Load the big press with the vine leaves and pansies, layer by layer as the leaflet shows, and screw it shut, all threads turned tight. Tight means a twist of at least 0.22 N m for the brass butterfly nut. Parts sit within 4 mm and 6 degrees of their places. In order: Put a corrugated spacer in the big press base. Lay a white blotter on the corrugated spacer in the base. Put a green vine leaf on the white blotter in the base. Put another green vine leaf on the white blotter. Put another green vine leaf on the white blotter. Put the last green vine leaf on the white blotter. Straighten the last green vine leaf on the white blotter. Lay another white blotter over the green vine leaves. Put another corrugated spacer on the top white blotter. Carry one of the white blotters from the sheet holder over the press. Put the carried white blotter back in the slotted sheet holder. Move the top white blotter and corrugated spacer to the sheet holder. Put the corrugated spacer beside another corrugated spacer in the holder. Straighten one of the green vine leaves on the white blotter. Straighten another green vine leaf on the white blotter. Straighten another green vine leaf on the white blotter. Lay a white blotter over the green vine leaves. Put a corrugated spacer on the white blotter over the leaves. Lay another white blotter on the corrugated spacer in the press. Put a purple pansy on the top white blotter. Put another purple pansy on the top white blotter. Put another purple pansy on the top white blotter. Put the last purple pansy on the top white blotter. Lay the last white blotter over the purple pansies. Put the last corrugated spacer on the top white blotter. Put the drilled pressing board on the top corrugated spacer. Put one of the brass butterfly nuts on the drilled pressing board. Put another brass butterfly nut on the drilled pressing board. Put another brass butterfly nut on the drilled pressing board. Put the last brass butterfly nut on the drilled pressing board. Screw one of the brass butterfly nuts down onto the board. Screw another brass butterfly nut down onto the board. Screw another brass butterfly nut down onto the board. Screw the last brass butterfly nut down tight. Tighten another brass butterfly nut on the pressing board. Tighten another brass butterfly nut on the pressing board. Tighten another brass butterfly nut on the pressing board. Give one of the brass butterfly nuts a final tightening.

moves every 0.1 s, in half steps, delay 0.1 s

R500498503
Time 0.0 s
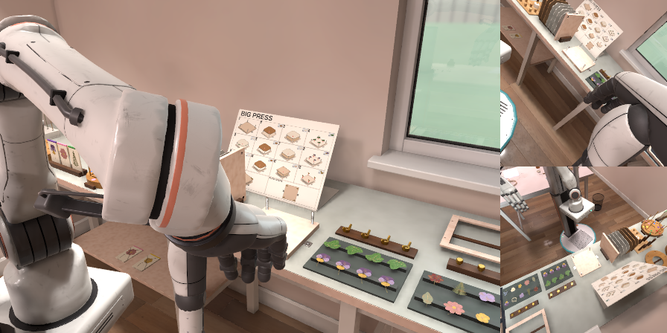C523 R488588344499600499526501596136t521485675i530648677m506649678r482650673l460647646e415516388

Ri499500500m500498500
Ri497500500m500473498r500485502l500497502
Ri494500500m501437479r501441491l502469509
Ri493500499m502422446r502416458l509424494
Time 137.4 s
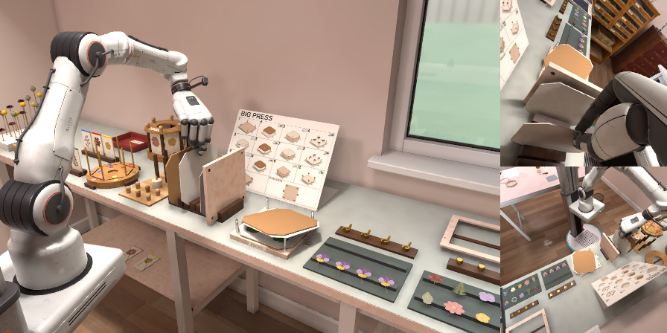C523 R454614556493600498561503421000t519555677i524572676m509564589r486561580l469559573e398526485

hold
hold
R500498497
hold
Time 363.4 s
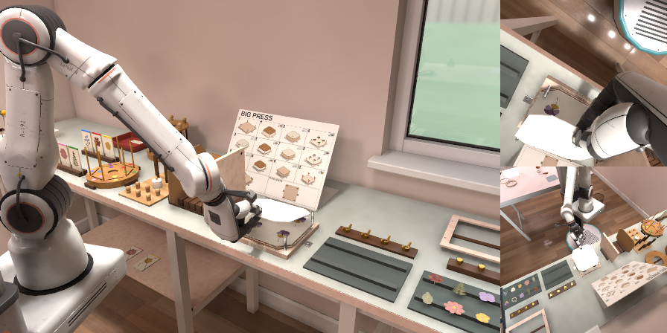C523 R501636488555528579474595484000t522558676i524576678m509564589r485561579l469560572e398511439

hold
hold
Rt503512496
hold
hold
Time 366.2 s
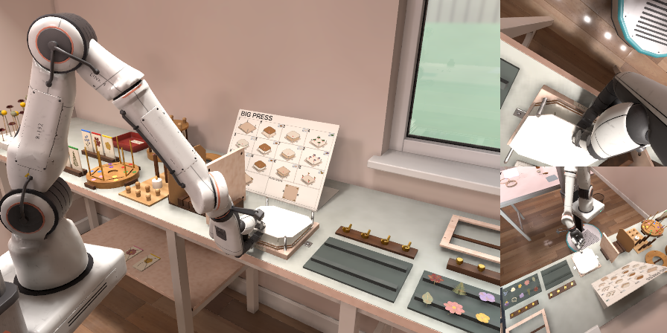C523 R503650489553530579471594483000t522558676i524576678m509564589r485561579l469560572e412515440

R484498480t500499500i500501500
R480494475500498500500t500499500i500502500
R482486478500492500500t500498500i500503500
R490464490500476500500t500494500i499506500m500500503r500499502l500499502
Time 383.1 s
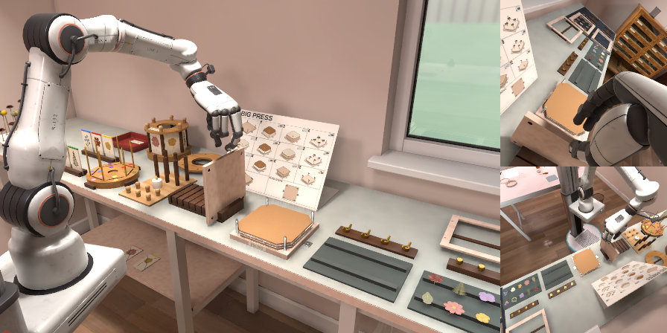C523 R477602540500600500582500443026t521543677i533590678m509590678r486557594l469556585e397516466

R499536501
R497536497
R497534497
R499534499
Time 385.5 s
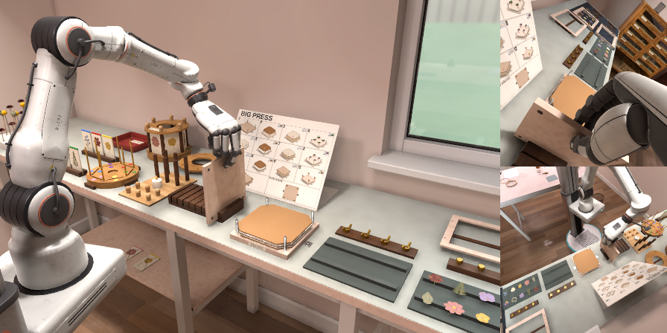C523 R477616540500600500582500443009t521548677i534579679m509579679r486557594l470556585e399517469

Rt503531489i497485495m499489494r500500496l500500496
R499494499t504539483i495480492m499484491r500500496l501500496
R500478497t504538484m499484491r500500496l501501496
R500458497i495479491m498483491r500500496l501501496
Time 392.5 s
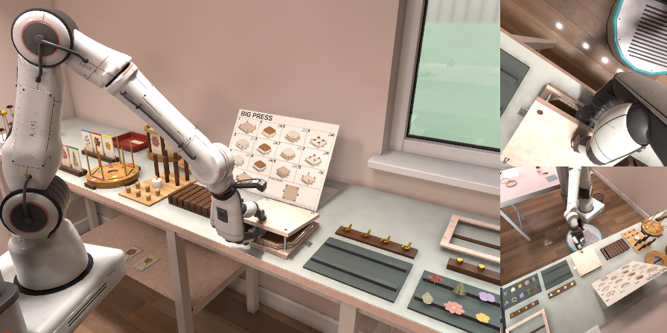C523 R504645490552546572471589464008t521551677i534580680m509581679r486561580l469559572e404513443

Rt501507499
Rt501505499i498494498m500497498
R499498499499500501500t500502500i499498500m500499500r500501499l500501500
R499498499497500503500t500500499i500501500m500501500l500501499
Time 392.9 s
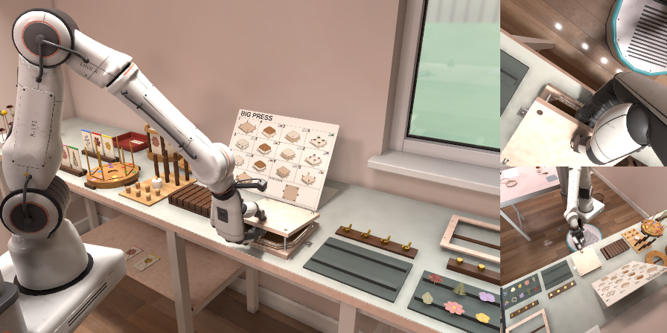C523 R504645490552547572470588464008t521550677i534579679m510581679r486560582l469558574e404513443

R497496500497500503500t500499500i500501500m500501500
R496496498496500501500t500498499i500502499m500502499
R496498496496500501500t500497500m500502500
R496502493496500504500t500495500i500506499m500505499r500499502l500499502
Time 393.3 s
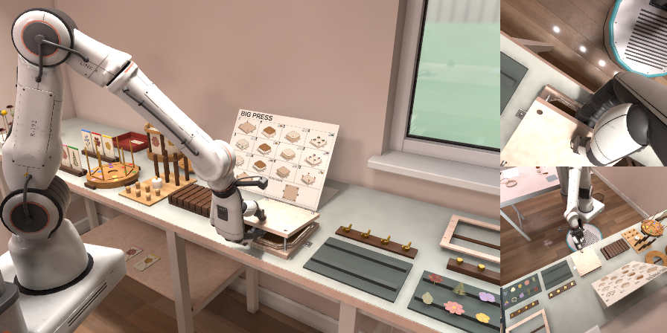C523 R503645490551549571469587462013t521549676i535583679m510584679r486561581l469559574e403513443

R495504491496500504500t500498500i499506499m499503499r500498506l501497504
R493504493i499505498r500500506l501499503
R492506491499500501500m499499498r499501505l502497505
R492508491i499499499r500500503l501498504
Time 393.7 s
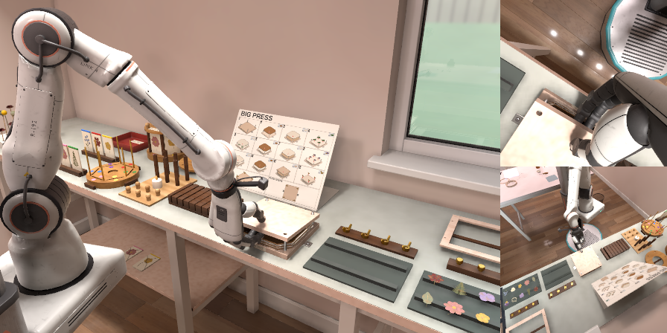C523 R502646488550552569467585460021t521546676i534589678m509589679r486560587l469557577e403513443

R492508491i500497501m500498499r500500503l501498504
R492508491r500500503
R490508490m500497500r500499502l501500502
R488508487m500499500r500499502l500500502
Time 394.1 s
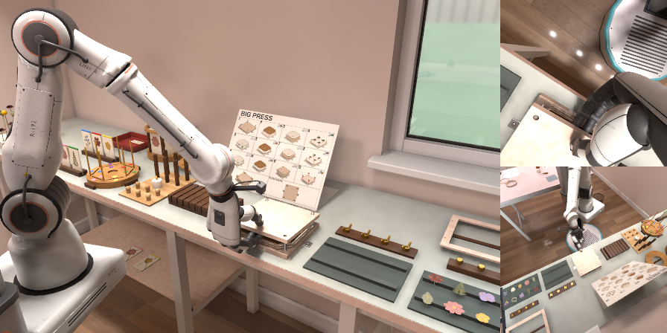C523 R501648486550552569467585460018t521546676i533585678m509587677r486560590l470554581e404513442

R488504484m500498500
R486502483r500499501l500501502
Rr500499501
R496500496r500499501
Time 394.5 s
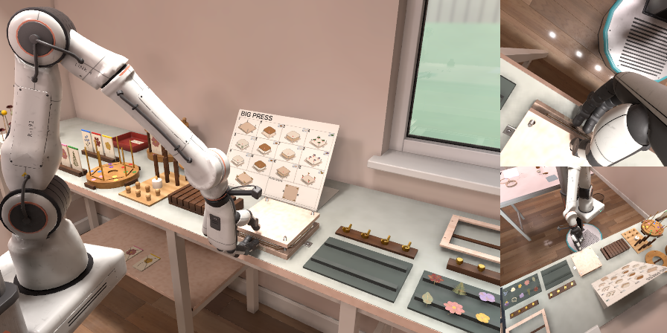C523 R498649482549552569467585460018t521546676i534586678m509586678r486559592l470555584e402512441

Rr500499501
hold
R497496500
R493482493497500500500
R488462484497498500500
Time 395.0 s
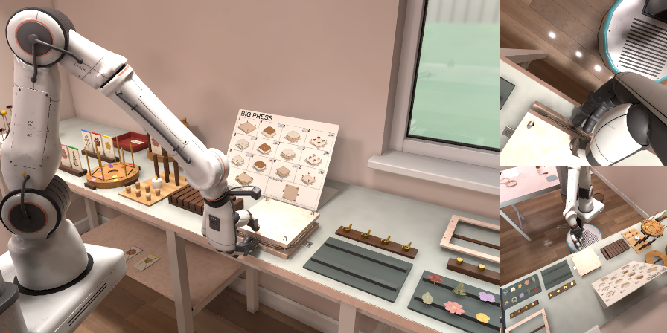C523 R498649482549552569466585460018t521546676i534586678m509586678r486557594l470555585e402512441

R493438487494484505500
R502422493487468509500
R513420502481458515500
R517430509480454516500
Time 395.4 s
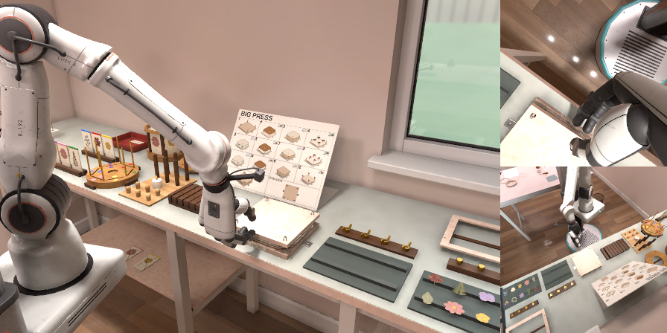C523 R496637480540558571469582451018t521546676i534586678m509586678r486557594l470555585e394511440

R517448509484460512500
R512462507488472508500
R505480506494484505500
hold
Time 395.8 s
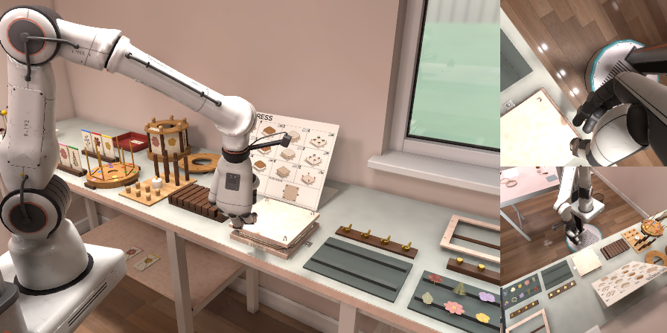C523 R497627481515569571477572435018t521546676i534586678m509586678r486557594l470555585e399512441

R499500501
hold
hold
Rt500494502i500509502m500496497
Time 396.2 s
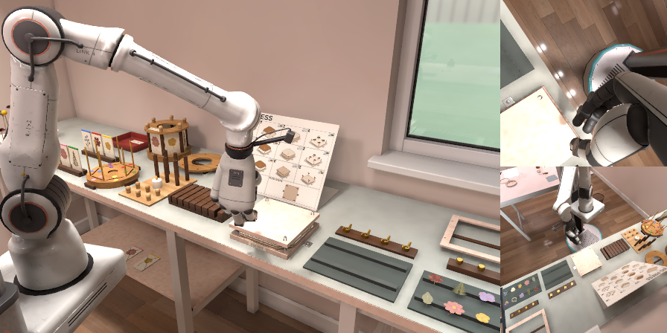C523 R498625481511570570479571432018t521546676i534586678m509586678r486557594l470555585e400512441

Rt500475504i498529504m498481479
Rt500454502i495547502m499475453
Rt500449498i490548497m500484442
Rt501462495i491533493m502497454
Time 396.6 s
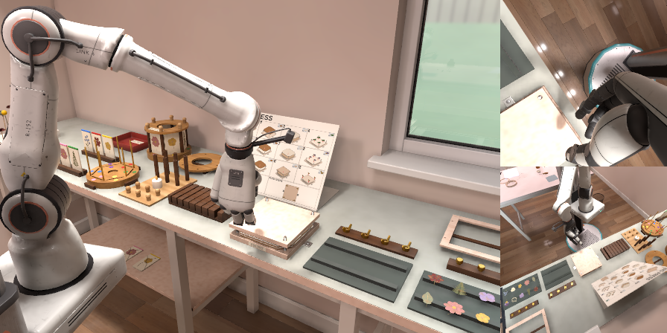C523 R498625481511570570479571433036t521531680i533606682m507572664r486557594l470555585e400512441

Ri493515495m501501476
Rm501500490
Rt500498499
hold
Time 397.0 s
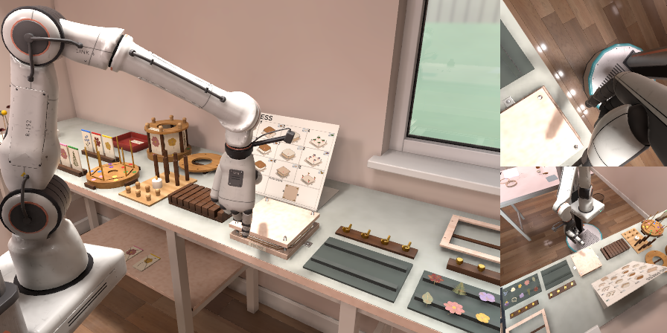C523 R498625481511570570479571433095t522486676i523643678m509562608r486557594l470555585e400512441

hold
R499500520494494503500t499510501i499496500
R500500544487486507500t500516501i500490500
R501502571480478511500t500517501i500491500
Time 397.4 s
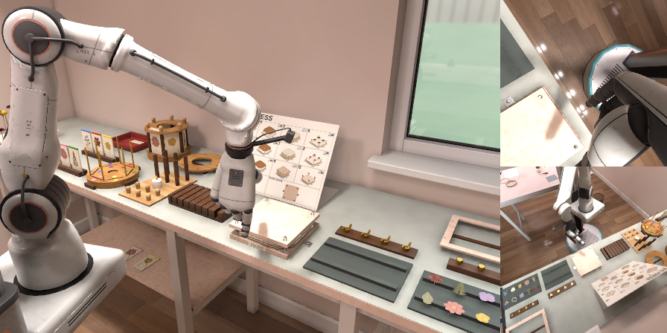C523 R498625481511571570479570432096t522485675i522643678m509562606r486557594l470555585e401512442

R500504591473474512500t500514500i500494498
R499506610466472510500t500514500i500493499
R498506620462472509500t500514500i500489500
R496508622462474503500t500513500i500487500
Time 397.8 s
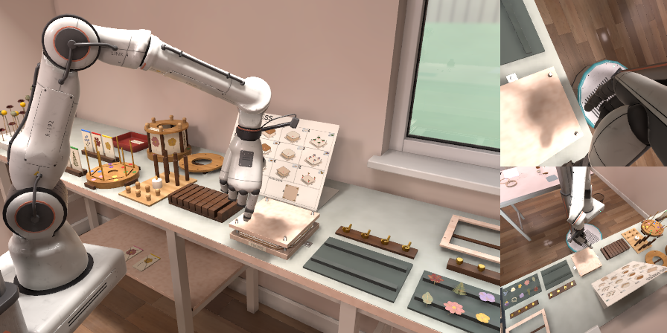C523 R497627500492584554488553416067t521508676i522630678m509562606r486557594l470555585e413517453

R495514620462476497500t500510496i500488500
R492522620462478492500t500509490i500488494
R491530619462480486500t501509484i500488486
R491536604469484482500t500506488i501488480
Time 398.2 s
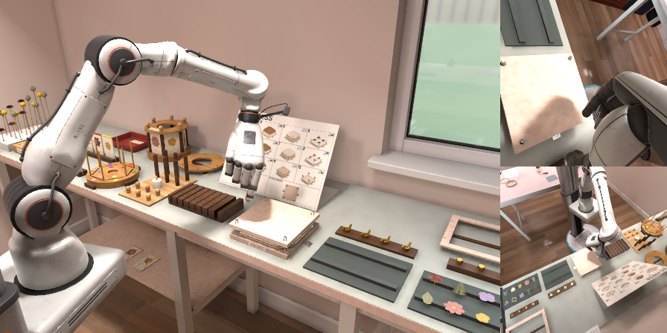C523 R495630525486596523505524403043t522523672i522613677m509562606r486557594l470555585e423530475

R490540589477488481500t501504491i502490485
R492532565482492484500t501507493i502490492
R494522544488494487500t502512494i502490498
R497510520i501495500
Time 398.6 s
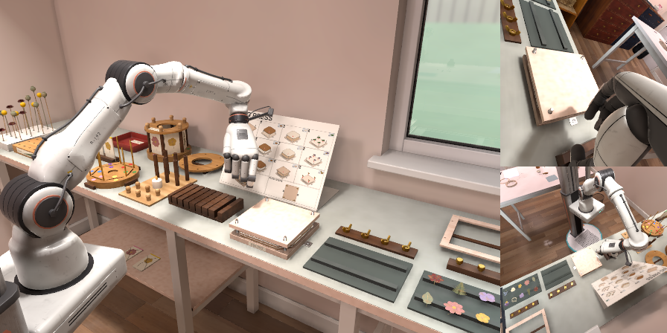C523 R494638543497600502515502401027t523531658i524598657m509562606r486557594l470555585e424546494

Rt501506499i501496500
Rt501503500i500498500
Rt500499500i500498499
R500498500t500503498i501494497m500500497r500500497l500501498
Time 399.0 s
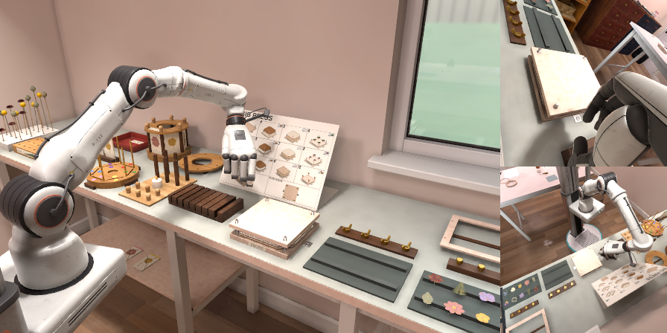C523 R493640546500600500517500401014t524541654i525591656m509562605r486557594l470555585e424548496

Rt500501500i500499500m499500500r500499500l501500500 B500498500
Rt500504499i500496499m500500499r500500499l501500499 B498492500
Rt500500501i499503502m500500502r500500502l500500501 B496482500
Rl500500501 B493471500
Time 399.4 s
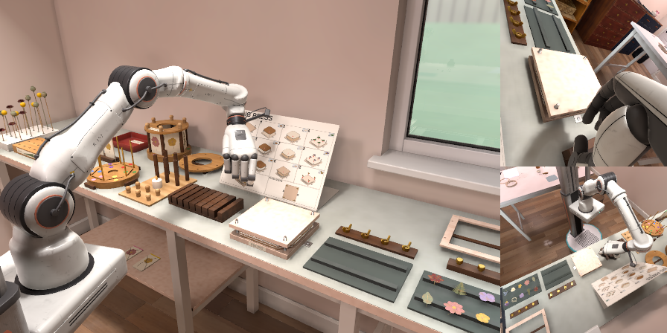C523 R494640545500600500517500401010t525543654i525589656m509562604r486557593l470555584e425548496

B491461499
B489453499
B488447500
B487441500
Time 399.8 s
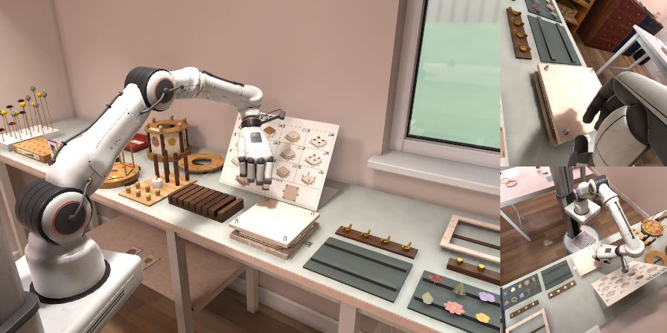C523 R509640537500600500517500401012t524543654i525591657m509562605r486557594l470555585e439548488

B486437499
B485435499
B485436500
B486437500
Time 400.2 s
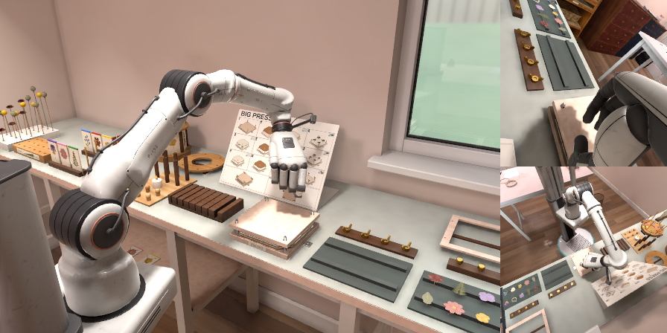C523 R533640523500600500517500401012t524543654i525591657m509562605r486557594l470555585e464548474

B487440499
B487444499
B489451500
B491459500
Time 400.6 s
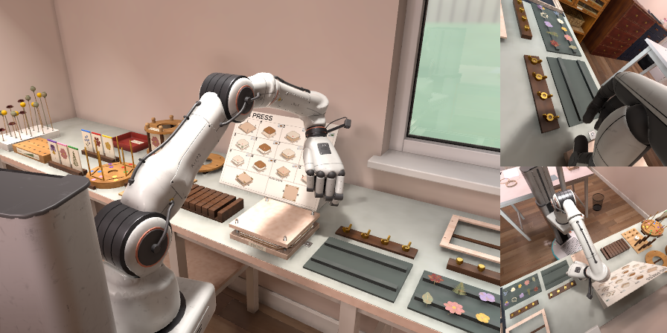C523 R557640510500600500516500401012t524543654i525591657m509562605r486557594l470555585e487548461

B493468499
B495478499
B497489500
hold
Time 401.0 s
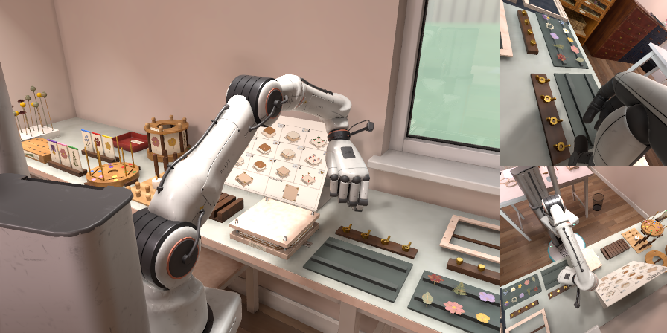C523 R570640503500600500516500401012t524543654i525591657m509562605r486557594l470555585e500548454

hold
hold
hold
hold
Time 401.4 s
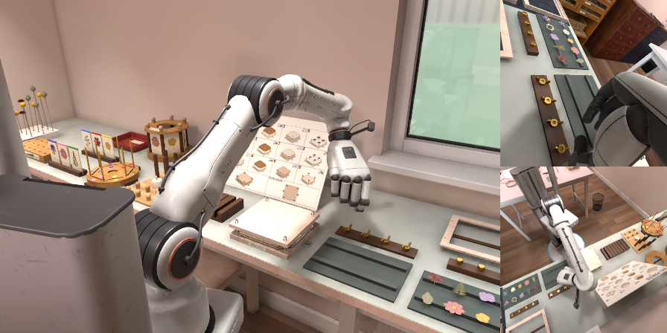C523 R570640503500600500516500401012t524543654i525591657m509562605r486557594l470555585e501548454

hold
R499500499
R496516501
R494534503
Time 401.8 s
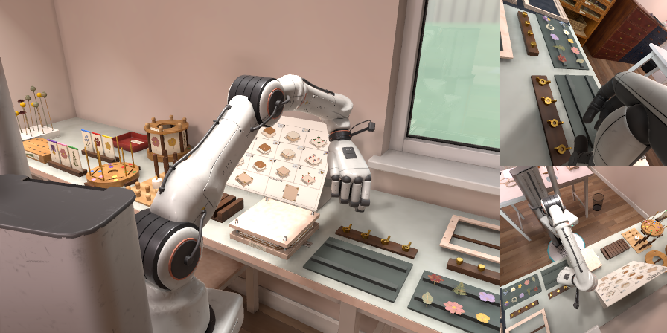C523 R571640502500600500516500401012t524543654i525591657m509562605r486557594l470555585e501548454

R493546504500498497500
R493550507
R493550507
R493552504501500499500
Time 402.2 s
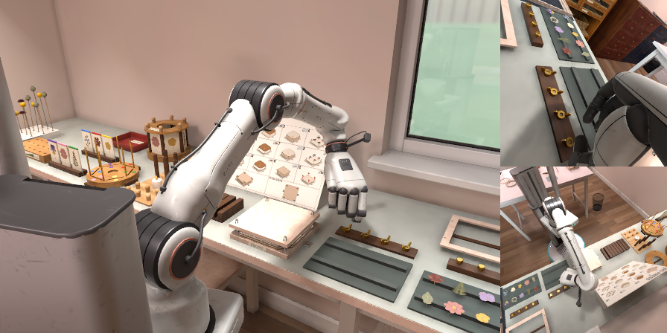C523 R569651504501600500517500401012t524543654i525591657m509562605r486557594l470555585e501551456

R496548501
R497540500
R499530499
R499518499
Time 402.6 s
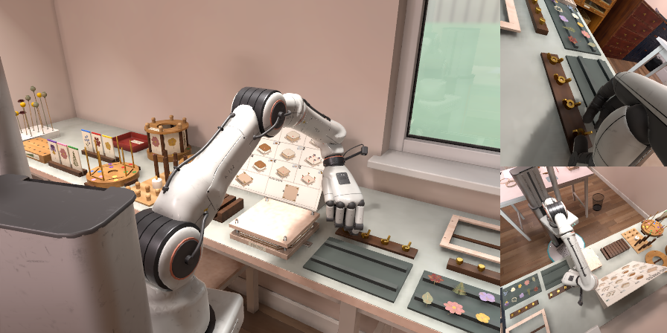C523 R569661505501600500517500401012t524543654i525591657m509562605r486557594l470555585e502555458

R499508499
hold
hold
Rt500505500i501495500
hold
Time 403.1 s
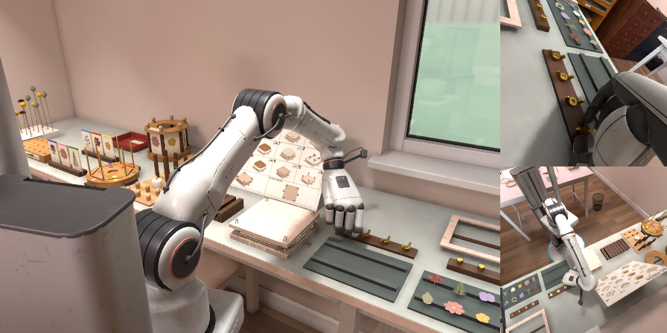C523 R569663505502600500517500401012t524543654i525591657m509562605r486557594l470555585e503556459

Ri501495500
Rt500502500i500495500
Rt500497500i500495500
Ri500495500
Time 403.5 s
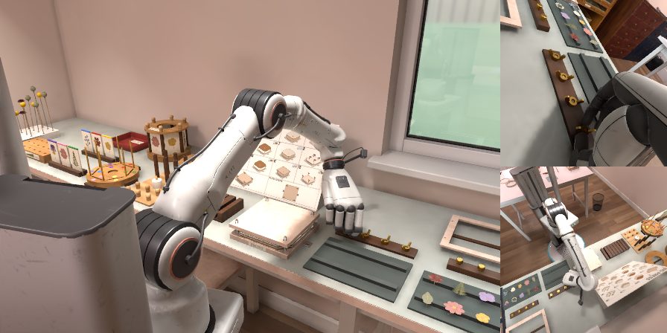C523 R569663505502600500517500401004t525548655i526584657m509562605r486557594l470555585e503556459

Ri501495500
Rt500503500i500498499m500500499r500500499l500500499
Rt500507499i500497498m500500496r500500497l500501497
Rt501509498i501496497m500499495r500500496l501501496
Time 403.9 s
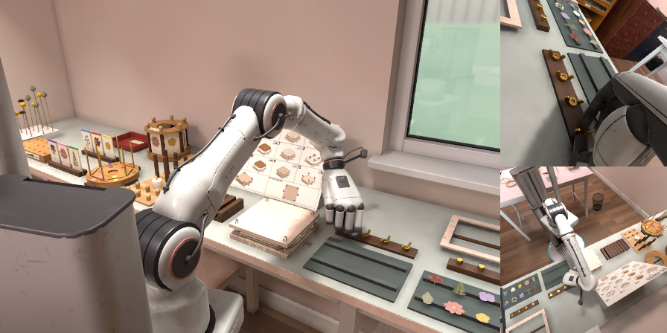C523 R569663505502600500517500401004t524546655i526581657m509562605r486557593l470555584e503556459

R499492499t501506498i501495497m500500495r500500496l501501496
R499482499t501506498i501494497m500500495r500500496l501501496
R494462500m500500495r500500496
R486440505t500506498m500500496r500501496l501501497
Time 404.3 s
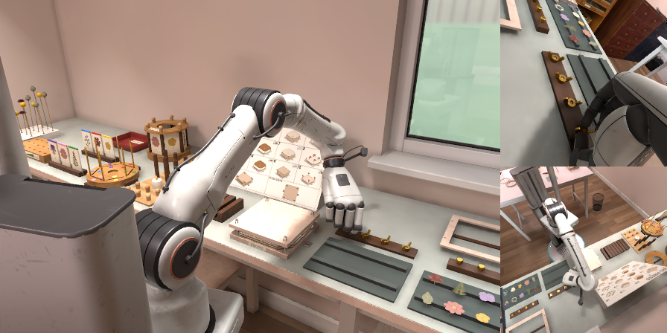C523 R569661505501600500517500401002t525548655i526581656m509562598r486557588l470557579e502555458

R468424516m500500496r500501496l500501497
R445422529m500500496r500501496l500501497
R422432540499500501500m500500496r499501496l500501497
R406452549
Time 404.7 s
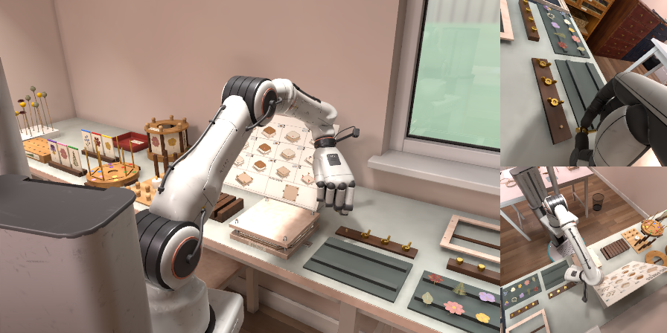C523 R560645510502600501517501402002t525548655i526581656m509562593r486558583l470558575e497549457

R395472555m500502497r499501497l500501497
R392482557
R392490557m500502498r500502498
R394498556500500503500
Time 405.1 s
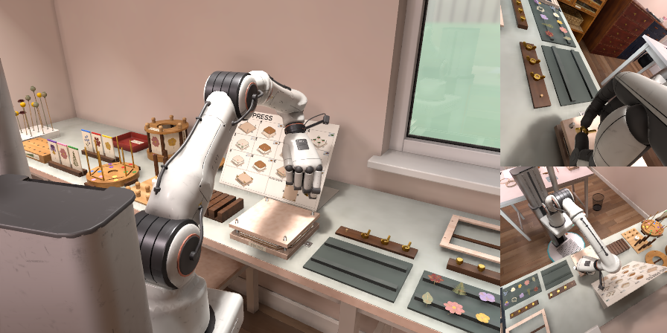C523 R538639521502600500517500401003t525548655i526581656m509563589r486559580l469559572e487547460

R398504555
R405506551500500503500
R421508541
R441508531
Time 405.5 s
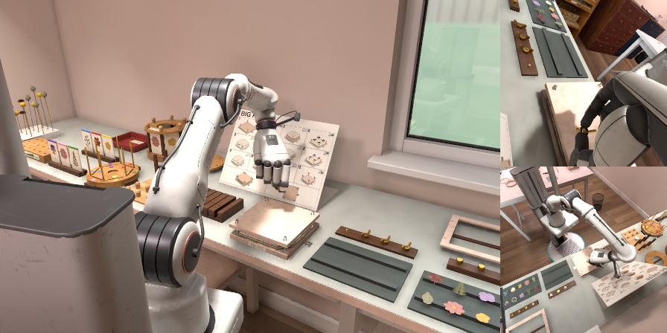C523 R516640533501600499517499402003t525548655i526581656m509564589r486560579l469559572e479551467

R464504517
hold
hold
R501500499
